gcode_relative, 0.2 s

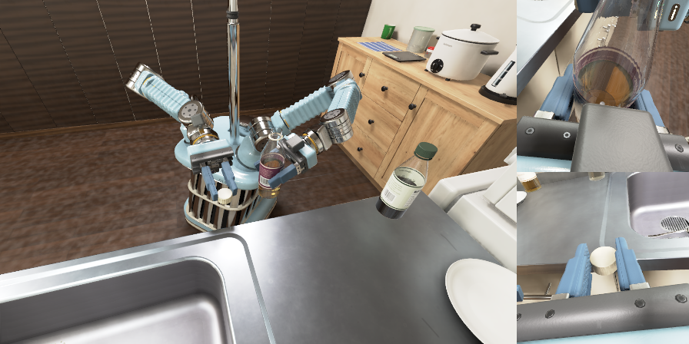R 549 354 867, 59 77 -24, 80 -60 0, 31. L 422 392 836, 78 -49 -38, -53 -85 1, 60. Camera 837 574 1243, -67 -33 -66, -48 88 5

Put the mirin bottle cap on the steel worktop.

T1 G91 G1 X9.1 Y47.5 Z-8.5 A0.0 B0.0 C0.0 S21.2
T2 G91 G1 X12.7 Y38.9 Z32.0 A0.2 B-0.3 C7.5 S52.5
